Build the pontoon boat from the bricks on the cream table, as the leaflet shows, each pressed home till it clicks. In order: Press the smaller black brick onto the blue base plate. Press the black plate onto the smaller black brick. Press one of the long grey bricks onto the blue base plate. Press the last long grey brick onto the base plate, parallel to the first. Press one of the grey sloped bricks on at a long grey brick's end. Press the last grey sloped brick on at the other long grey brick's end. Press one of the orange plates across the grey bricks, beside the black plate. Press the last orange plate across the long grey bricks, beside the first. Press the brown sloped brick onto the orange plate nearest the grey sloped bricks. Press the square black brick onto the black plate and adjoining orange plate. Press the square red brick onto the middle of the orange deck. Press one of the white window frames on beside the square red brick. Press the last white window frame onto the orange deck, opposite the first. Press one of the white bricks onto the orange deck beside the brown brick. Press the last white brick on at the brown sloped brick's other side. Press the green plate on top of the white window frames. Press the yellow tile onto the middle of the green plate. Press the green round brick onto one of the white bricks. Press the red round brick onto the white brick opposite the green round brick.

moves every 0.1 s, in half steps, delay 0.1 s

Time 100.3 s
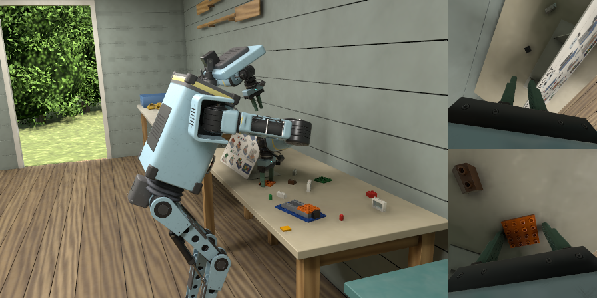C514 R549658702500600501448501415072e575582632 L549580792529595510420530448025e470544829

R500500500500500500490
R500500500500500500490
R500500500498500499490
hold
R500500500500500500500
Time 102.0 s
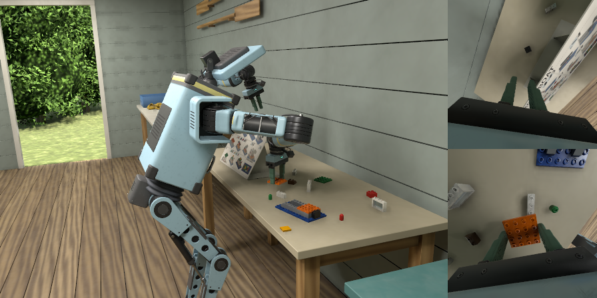C514 R558644666500600501432501426063e568572593 L549580793529595510420530448025e470544829

R530500377499520502500e412486389
R530500377499518502500e405486399
R530502377498518499500
R531502382498518499500
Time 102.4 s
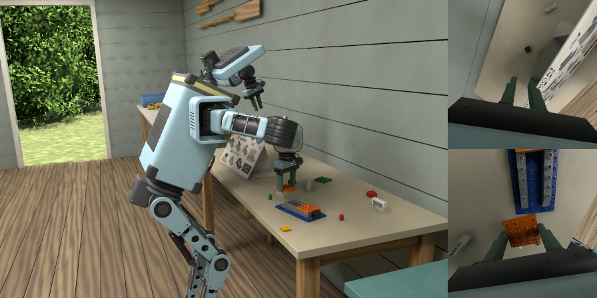C514 R565644639500600501423501436063e550569568 L549580792529595510420530448025e470544829

R528504389500516500500
R520514420500512500500
R511526453498508499500
R504526480
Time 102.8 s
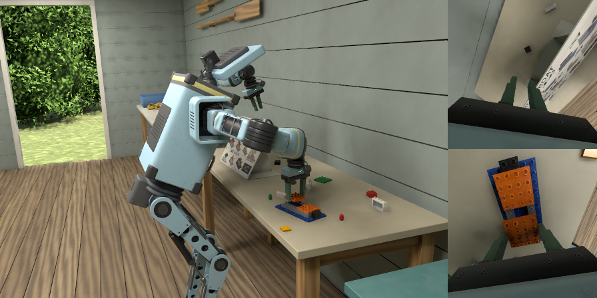C514 R570646619500600502416501445063e531568556 L549580792529595510420530448025e470544829

R502516494
hold
R501502503
hold
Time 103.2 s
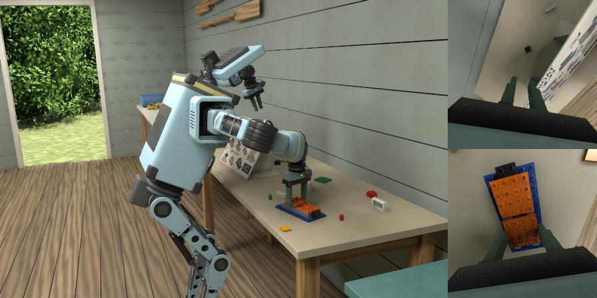C514 R571649618500600501416500446063e531569556 L549580792529595510420530448025e470544829

R500500500
hold
hold
hold
hold
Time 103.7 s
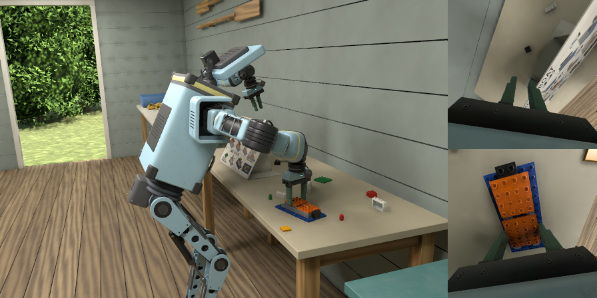C514 R571649618500600501416500446063e531569556 L549580792529595510420530448025e470544829

hold
R503502499
R504504495
R502504494500502500500
R501506498
R500510500
